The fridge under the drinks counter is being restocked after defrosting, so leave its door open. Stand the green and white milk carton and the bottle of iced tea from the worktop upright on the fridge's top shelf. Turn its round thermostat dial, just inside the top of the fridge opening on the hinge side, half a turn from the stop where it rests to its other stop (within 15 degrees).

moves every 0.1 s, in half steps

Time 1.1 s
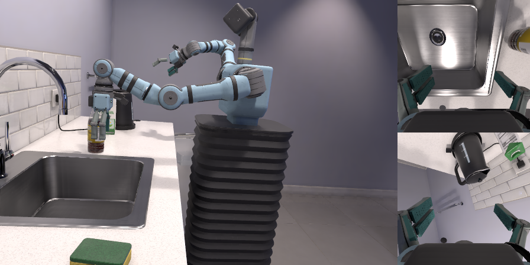C512 R447500662425554538442473423120e536463678 L421561498500600500489500599120e478522504

hold
R493510492489496498500
R479528478471492496500
R469544463454488496500
R462554452445486496500
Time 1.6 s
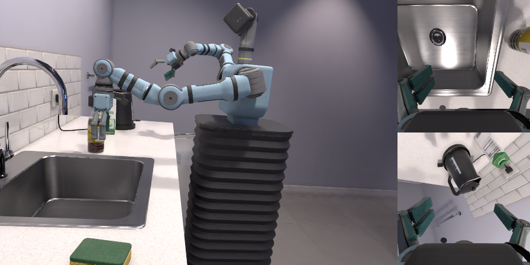C512 R442507657424562520446457428120e534469682 L421561498500600500489500599120e478522504

R461560444438484496500
R466560438438484494500
R471556436440486493500
R474556433440488493500e454640514
R479552433441492493500e461622504
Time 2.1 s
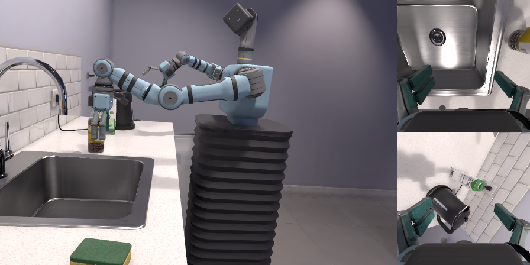C512 R434522641428565475450427454120e524497689 L421561498500600500489500599120e478522504

R482550432445492491500
R486546435451494491500
R487542439456496491500
R490538440457498489500
R489538438454498488500
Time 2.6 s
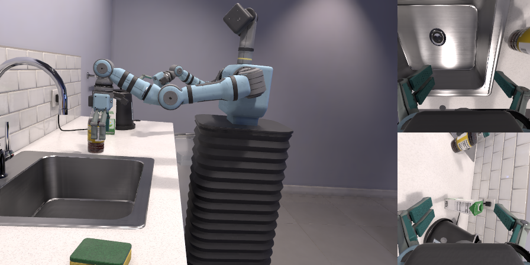C512 R430533625435554447444419485120e516524685 L421561498500600500489500599120e478522504

R488536436456498487500
R486536437458500486500
R486534437459502484500
R485530439461502483500
R482528436463502482500
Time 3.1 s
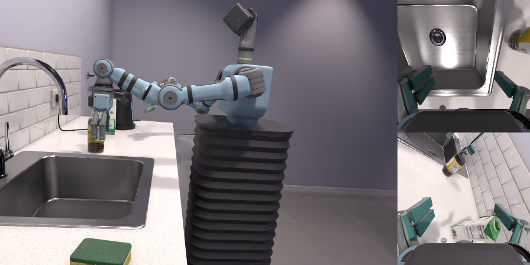C512 R426542609441539429433427515120e510547670 L421561498500600500489500599120e478522504

R479526435467502481500
R477528436470502477500
R474526433469502475500
R468526429472502472500
R464528422473500470500
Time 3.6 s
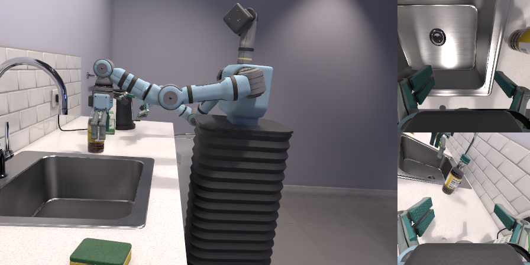C512 R419549591448530420420450533120e502560648 L421561498500600500489500599120e478522504

R459528415478498466500
R458528409483496462500
R460524406489494459500
R463522409496494461500
R471518423502494465500
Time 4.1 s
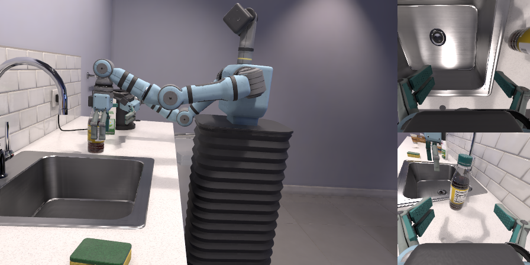C512 R409555567464534413407482532120e487558623 L421561498500600500489500599120e478522504

R479514435505492468500
R486510447506492472500
R490506463508494477500
R494504479509498486500
R498502494506500493500
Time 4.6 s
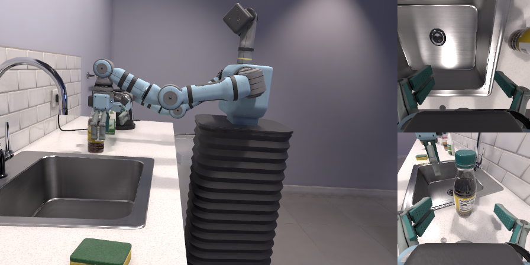C512 R406557555477543413403500525120e478547612 L421561498500600500489500599120e478522504

hold
hold
hold
hold
R493512477
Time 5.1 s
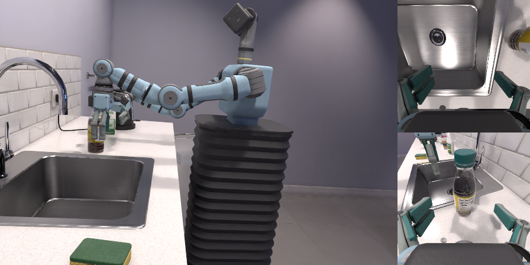C512 R406557556477544413403500526120e477547612 L421561498500600500489500599120e478522504

R486524454
R483530440
R485526446
R488524451
R489520459
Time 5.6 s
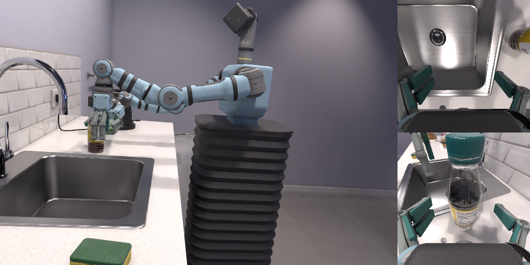C512 R402564542477544413403500525120e475541604 L421561498500600500489500599120e478522504

R490516468
R493512475
R495506487
hold
hold
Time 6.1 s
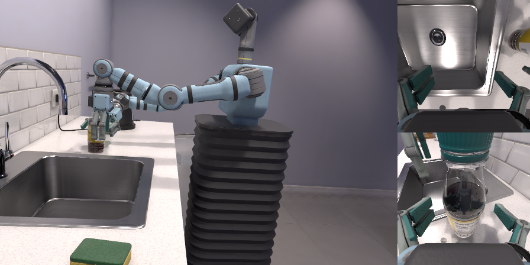C512 R401567538477544413403500526120e473536601 L421561498500600500489500599120e478522504

R500500500500500500460
R500500500500500500460
R500500500500500500460
R500500500500500500460
R500500500500500500460
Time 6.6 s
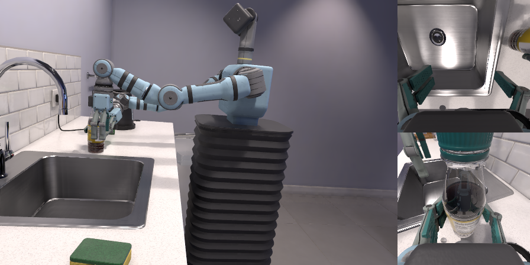C512 R401567538477544413403500526063e473536601 L421561498500600500489500599120e478522504

R500498500500500500460
R500498500500500500490
R500498500500500500490
R500498500500500500490
R500490500500502500490
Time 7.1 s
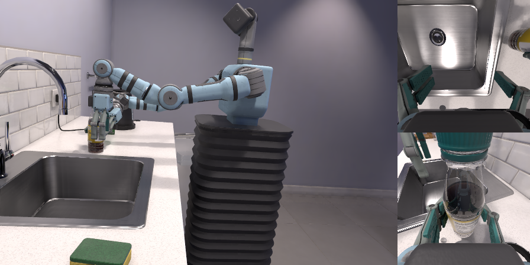C512 R401567538477544413403500526060e472535601 L421561498500600500489500599120e478522504

R501478502
R502464499
R502460499
R502470499
R503484501
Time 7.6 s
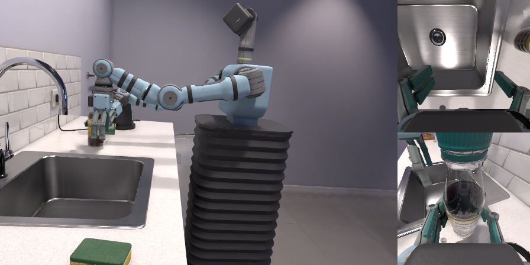C512 R401560538476544414404500527060e473537601 L421561498500600500489500599120e478522504

hold
hold
R526492522500492500500 L498488484498496505500
R554486546498486501500 L493474464497494508500
R578486562498482501500 L491464450495492510500
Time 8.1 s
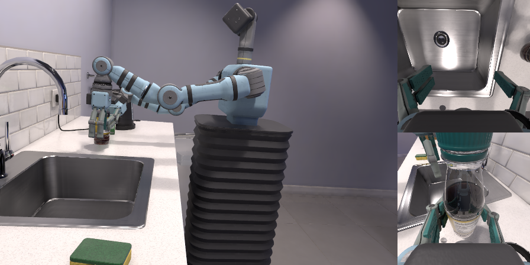C512 R407558544480544413402500522060e476543603 L419558493497600499486501599120e478521502

R589488569498478501500 L493460443494490513500
R590488568497478499500 L492458441493488516500
R590490568497478499500 L493458438493488516500
R592492567497478499500 L495456436492488514500
R592492567498480501500 L495456438492488514500
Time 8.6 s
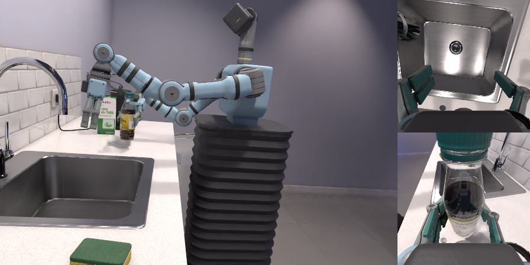C512 R430556562494543410400500507060e486557617 L417547477485599493476504597120e478518494

R596492570500480500500 L497454437493488516500
R593494569499480498500 L502454439493488516500
R595494568499480498500 L504452438492488514500
R595494568499480498500 L504452438492488514500
R594496567499480498500 L507452440492488514500
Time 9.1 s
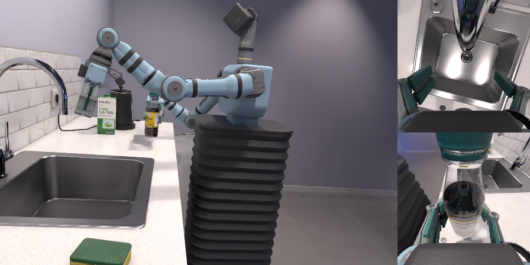C512 R454554579506544410400499493060e498563638 L418535461474596485465505594120e480513486

R594498567499482498500 L509452439492488514500
R595502564499482496500 L511452440492488514500
R596504566499482496500 L514452441491488514500
R597510568500480494500 L516452440491488514500
R594518565500482494500 L518452442492488514500
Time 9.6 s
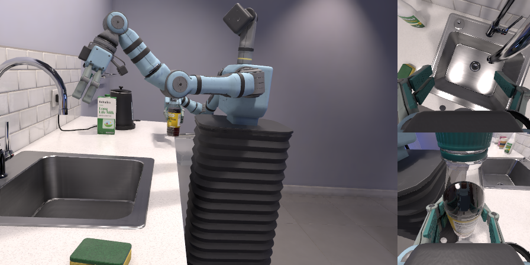C512 R478556596520543412402502479060e516554666 L421523446465591476455506589120e483509479

R590534562502484493500 L519452443492488514500
R582550556502488495500 L522452445492488514500
R569570551 L523452444492488514500
R555586543 L526454445492488512500
R544598537503502501500 L529454446492488512500
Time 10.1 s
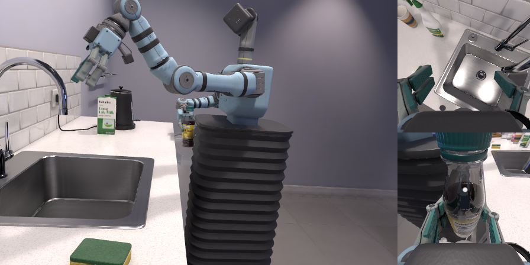C512 R496573608525541413404504474060e534537683 L427510431458584467445506584120e487506472

R536604533503506503500 L529454448492488512500
R531604531504510505500 L527458453494490511500
R528604528504512505500 L528462457494490511500
R525602525505512502500 L527464460493490509500
R521594522505512502500 L525468465495492508500
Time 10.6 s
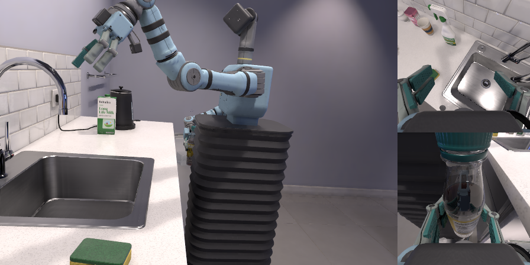C512 R503599615515542410401501483060e546546676 L433500420454578459438504578120e491502466

R518582519505512502500 L521472471494492507500
R517568515504510500500 L519478476496494506500
R509538507 L511488485497496503500
R503514503
R500500500503500501500
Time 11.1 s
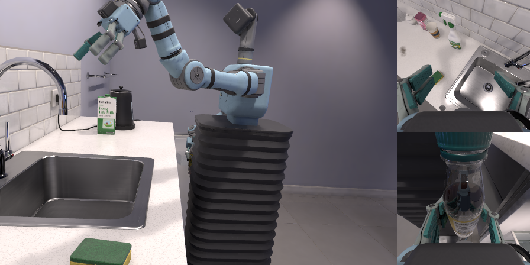C512 R506611617510544411401500489060e550553670 L437497416452576455435504576120e493501464

L500500500
hold
R501498502
hold
R500500500 L500502500
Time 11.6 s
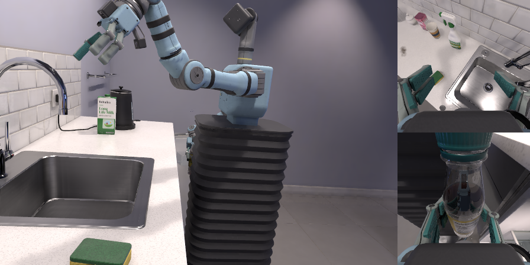C512 R506611617510544411401500489060e551553670 L437496416452576455435504576120e493501464

R500508500e498510501 L500510500e500510500
R500520500e499522503 L500522500e500522500
R500532500e500534504 L502534499e500534500
R500542500e499542503 L502544499e500544500
R500550500e499550496 L500552500e501552497
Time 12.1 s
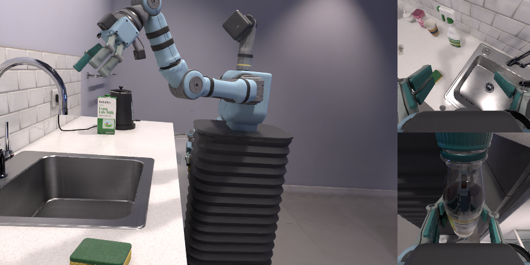C512 R506619617510544411401500489060e550559670 L437505416452576455435504576120e493508464

R500552500e497552493 L500554500e503554497
R500542500e499542498 L499546498e501544497
R500538500e501540502 L501542497e502540499
R500540500e499540503 L502540499e500542500
R500538500e499540503 L503538501e500540500
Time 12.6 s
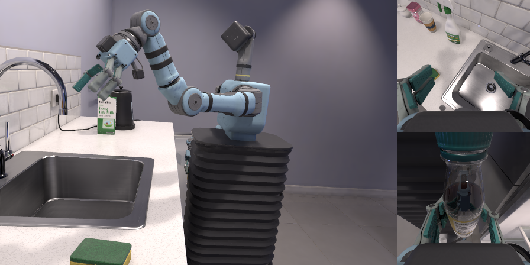C512 R506631617510544411401500489060e550571669 L436517416452576455435504576120e493520463

R500540500e501542502 L502542499e500542500
R501542502e501542502 L500544500e500542500
R500542500e501542502 L500542500e500542500
R500538500e499540503 L500540500e500540500
R500536500e500538504 L502538499e500538500
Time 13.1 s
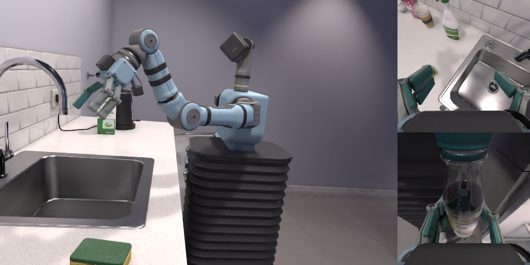C512 R506642617510544411401500489060e550582669 L436527416452576455435504576120e493531463

R501542502e501542502 L502544499e502544499
R500540500e501542502 L502542499e500542500
R500540500e500542500 L500542500e500542500
R500540500e501540502 L500540500e500540500
R500538500e501540502 L500540500e500540500
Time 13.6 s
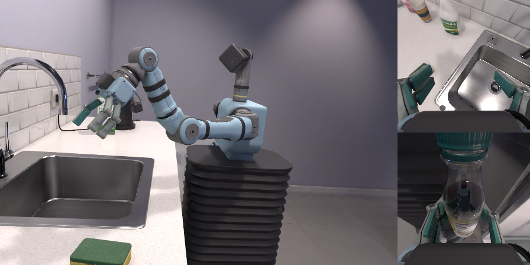C512 R505653617510544411401500489060e550593669 L436538416452576455435504576120e493542463

R500538500e501540502 L502542499e500542500
R500534500e500536506 L502538499e500538500
R501526502e502530510 L502528499e497528503
R503516501e501518508 L500514500
R503504501 L500504500
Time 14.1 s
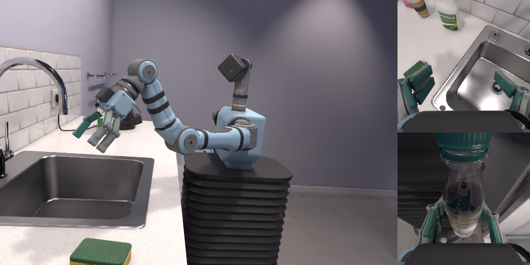C512 R506660617510544411401500489060e550601670 L436545416452576455435504576120e493550464

hold
hold
hold
hold
R474498510500510500500
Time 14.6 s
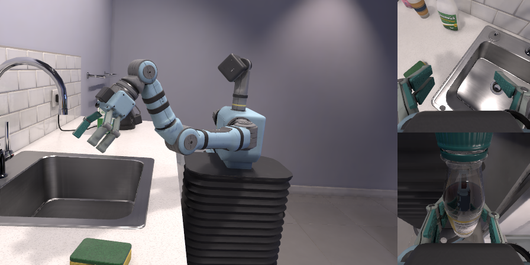C512 R505660618509544411401500490060e551601670 L436545416452576455435504576120e493550464

R448496520500522500500
R427494528500532500500
R420494531502538499500
R415494535502540499500
R416496537501538502500
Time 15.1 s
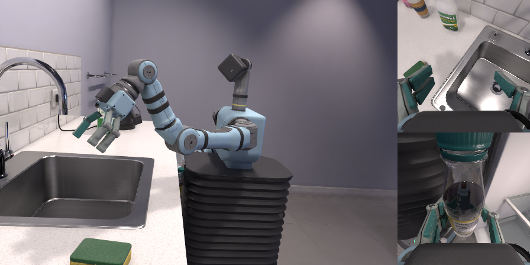C512 R486658625484544412402501519060e546600672 L436545416452576455435504576120e493550464

R414496538501540502500
R416496537502540499500
R416494537502540499500
R418494538501538502500
R414494539501540502500
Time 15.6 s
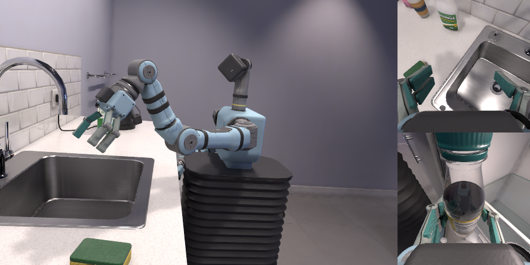C512 R465657635456544422413501550060e542601672 L436545416452576455435504576120e493550464

R415496541501540502500
R419496540500540500500
R418496542500540500500
R420498542501540502500
R420500542501542502500
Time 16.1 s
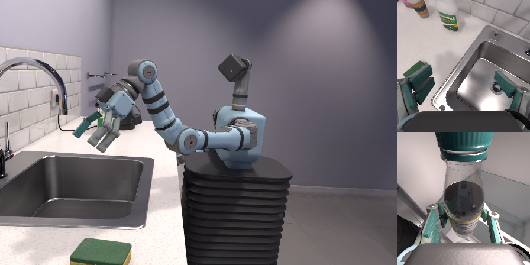C512 R444657645432544441434500576060e536604669 L436545416452576455435504576120e493550464

R422500543501542502500
R425500544501540502500
R423504545501540502500
R427508543502538499500
R432510541502538499500
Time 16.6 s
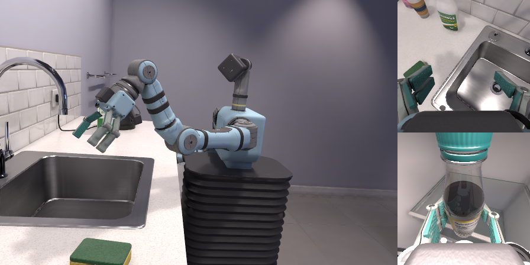C512 R424659656416544467463500593060e527609663 L436545416452576455435504576120e493550464

R439510541500536500500
R449510535500532500500
R454510531502528499500
R463508525502524499500
R471504520502518499500
